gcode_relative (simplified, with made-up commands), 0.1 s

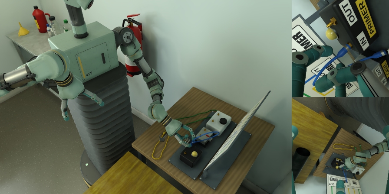R 338 -187 1277, -15 22 -96, -20 95 25, 142, tips 0 -82 147, 71 41 147, -71 41 147. L 581 216 895, 84 24 -49, -49 -5 -87, 34, tips 0 -29 102, 20 -12 147, -20 -11 147. Base. Camera 1003 -361 1890, -58 43 -69, 63 78 -4

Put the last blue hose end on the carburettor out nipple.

T2 G91 G1 X-2.5 Y-1.2 Z1.8 A0.0 B0.0 C0.0 S33.3
